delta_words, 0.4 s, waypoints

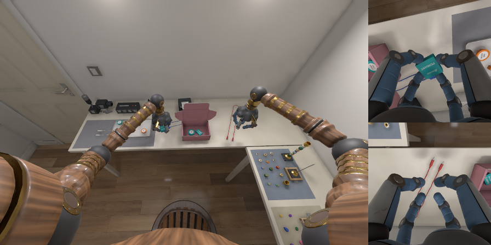R 399 759 556, 0 100 0, -73 0 69, 35, tips 0 -28 179, 27 0 179, 0 27 179, -27 0 179. L -160 832 578, 0 100 0, -81 0 -59, 45, tips 0 32 179, 32 0 179, 0 -33 178, -33 0 178. Base. Camera 944, 0 80 60, 100 0 0

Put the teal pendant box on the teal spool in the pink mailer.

R right 0 close 1t500499501i500500500m500500500r500500500 L right 142 down 2 near 7 ccw 7 close 15t500493497i489502495m499512495r512498495 B500500500
